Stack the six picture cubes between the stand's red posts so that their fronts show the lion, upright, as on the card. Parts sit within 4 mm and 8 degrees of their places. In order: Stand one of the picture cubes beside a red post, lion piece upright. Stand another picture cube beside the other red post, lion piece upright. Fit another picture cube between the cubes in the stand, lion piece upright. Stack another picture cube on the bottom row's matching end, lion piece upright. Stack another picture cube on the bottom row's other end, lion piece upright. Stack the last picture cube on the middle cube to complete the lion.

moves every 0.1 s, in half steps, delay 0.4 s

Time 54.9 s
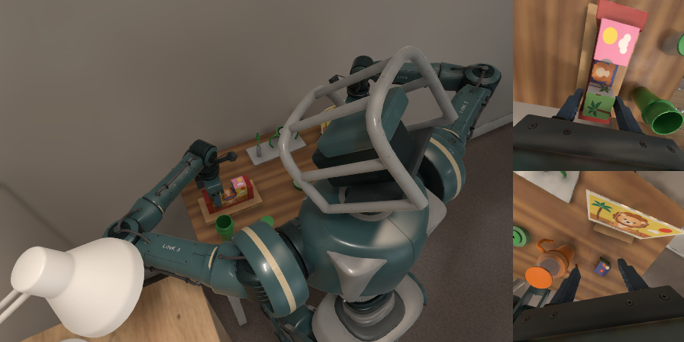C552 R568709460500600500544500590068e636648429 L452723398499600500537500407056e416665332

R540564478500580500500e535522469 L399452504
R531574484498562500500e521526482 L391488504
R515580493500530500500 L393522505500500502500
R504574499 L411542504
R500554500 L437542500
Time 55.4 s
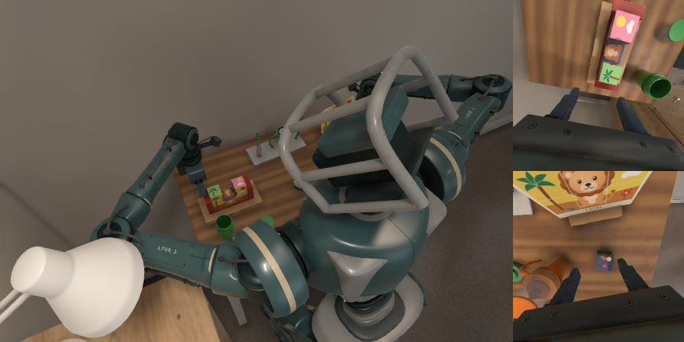C552 R577721456500600500586500550068e643652423 L439706399499600500537500407068e415657329

R500532500500498500466 L464528501
L486512501
R500502500500500500500
hold
L500500500
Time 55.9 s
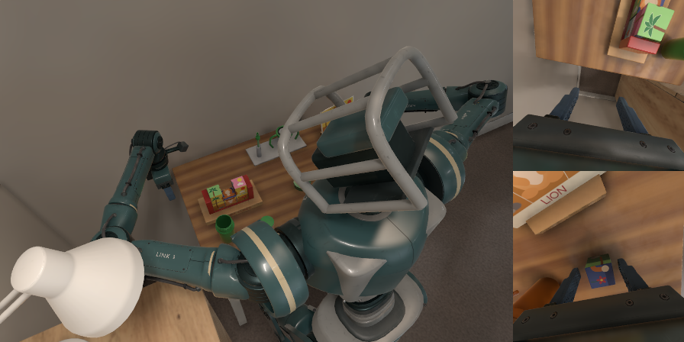C552 R580739454500600500595500532068e644656423 L416712399499600500537500407068e414659324

hold
L500500500498500500500
hold
R500500500500500500493
R500500500500500500504
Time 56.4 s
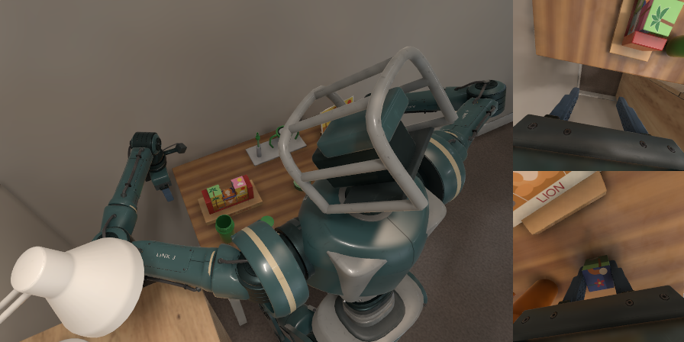C552 R580740454500600500595500532040e643657423 L416712399499600500537501407068e414660324

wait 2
R498480500
R498446500
R491410498500492500500
R480384490500480500500
R466374484500468500500
R455374480500460500500
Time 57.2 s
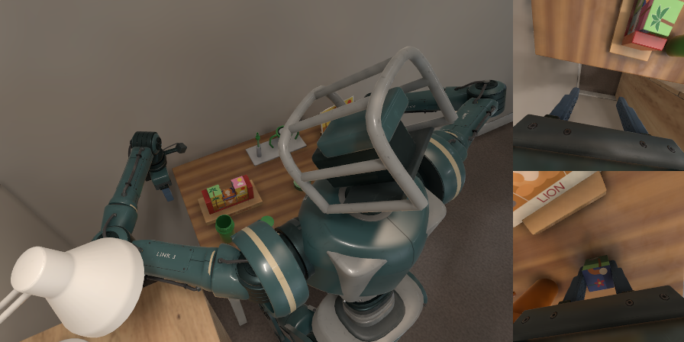C552 R580739454500600500595500532039e643657423 L416712399499600500537500407068e414660324

R438382474500456498500
R418400465500452498500
R400428459498452500500
R387456453498454500500
R378480449500456500500
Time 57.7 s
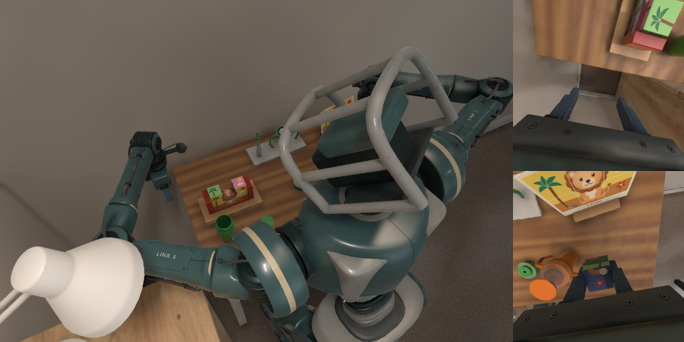C552 R573708451499600500586501551039e644653423 L416712399499600500537500407068e414660324

R373492448500458502500e381458546
R373498446498460502500e375464537
R371500446498460502500e367472527
R371504448500458502500
R371506448500458502500
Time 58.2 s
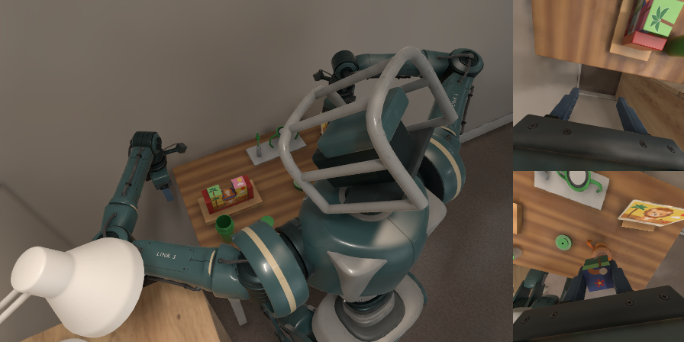C552 R546691439501600500556500583039e621639437 L416712399498600500537500407068e414660324

R373510448500460502500
R373516448500460502500
R372524450500458502500
R374534452500458502500e374520460
R378542453500460502500
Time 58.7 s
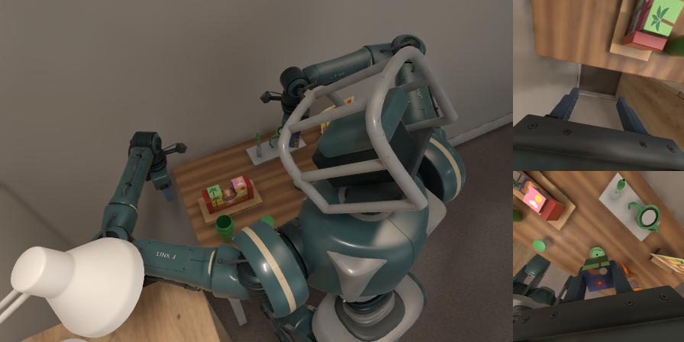C552 R511691424500600500520500598039e584633443 L416712399498600500537500407068e414660324

R380546453500460502500
R398548461500466502500
R430550477500478502500
R464538491500490502500
R486518501500496502500
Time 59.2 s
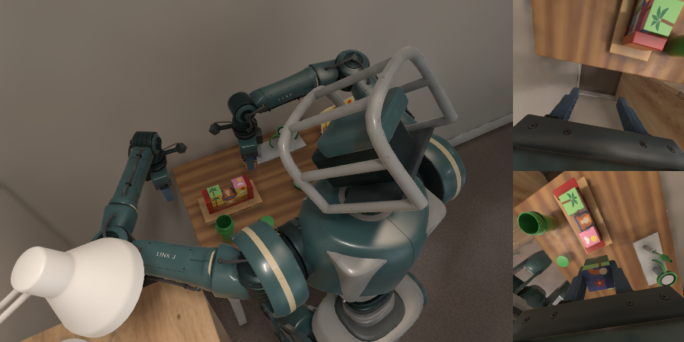C552 R478698409501600500481500598039e549638433 L416712399498600500537500407068e414660324

hold
hold
hold
hold
R498510498
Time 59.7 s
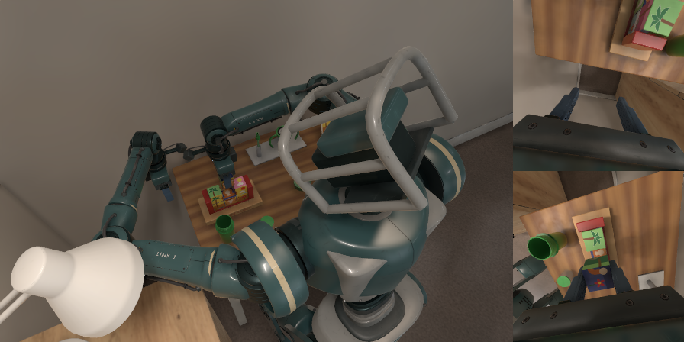C552 R462708402500600499463501593039e533646424 L416712399499600500537500407068e414660324

R495518497
R495518497502500498500
R498514498
R498508500
hold
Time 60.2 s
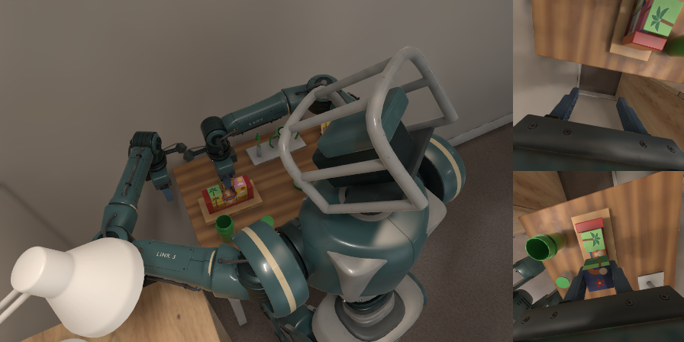C552 R461710402500600500463500593039e533646424 L416712399499600500537500407068e414660324

R500500500
hold
hold
R500502500
R500504498
R500508498
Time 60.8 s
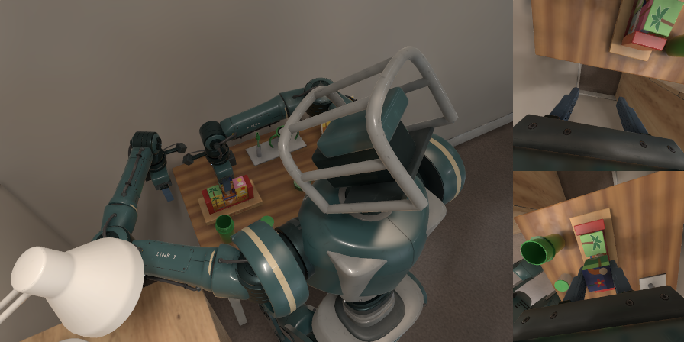C552 R461712402501600500463500593039e532648423 L416712399499600500537500407068e414660324

R500514500
R500520500
R500526500
R500532500
R500536500
R500530500
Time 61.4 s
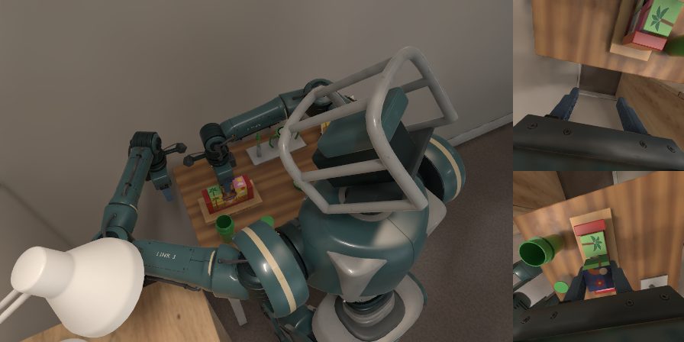C552 R461714402501600500463500593039e532649423 L416712399499600500537500407068e414660324

R500522500
R500512500
hold
hold
R500498500
